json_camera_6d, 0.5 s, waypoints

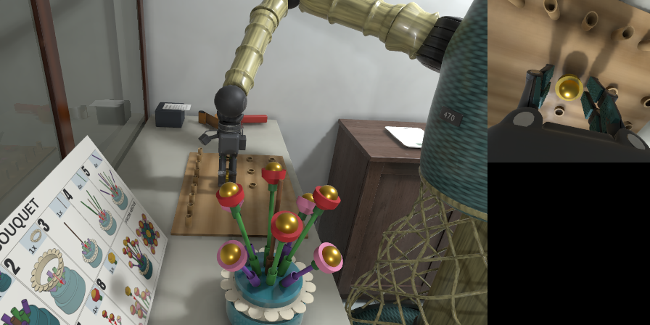R -50 40 1024, -6 89 45, -3 -46 89, 60. Base. Camera 1324, 6 -89 -45
{"arm": {"position": [-0.050, 0.040, 1.024], "rotation": [-0.997, -0.043, -0.057, -0.032, -0.455, 0.890], "gripper": 0.060}, "base": [0.000, 0.000, 0.000]}

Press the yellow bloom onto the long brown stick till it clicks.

{"arm": {"position": [-0.050, 0.040, 1.024], "rotation": [-0.997, -0.044, -0.059, -0.032, -0.454, 0.890], "gripper": 0.027}, "base": [0.000, 0.000, 0.000]}
